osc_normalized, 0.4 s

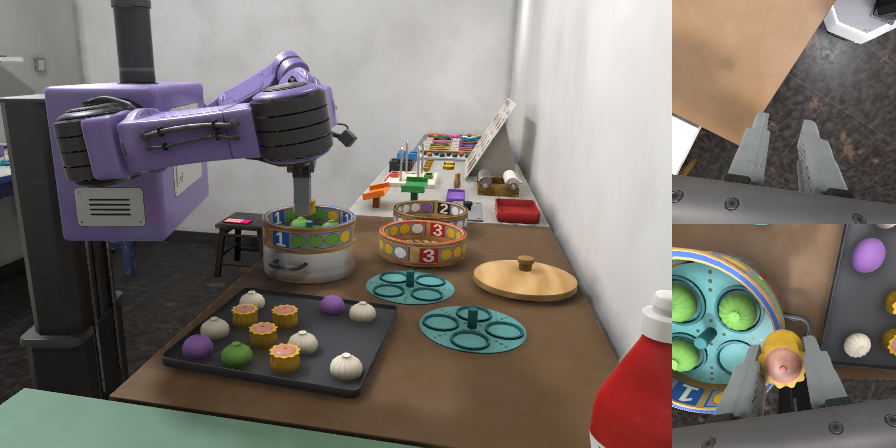R 341 7 1052, 0 -1 -100, -2 -100 1, 36. L 293 410 1093, 0 1 -100, -99 -15 0, 29. Base. Camera 396 -1025 1303, 1 96 -27, 100 -1 0

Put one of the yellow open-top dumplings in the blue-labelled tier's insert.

[-0.174, 0.332, -0.045, -0.002, 0.003, 0.196, 0.25, 0.000, 0.000, 0.000, 0.000, 0.000, 0.000, 0.39, 0.000, 0.000, 0.000]
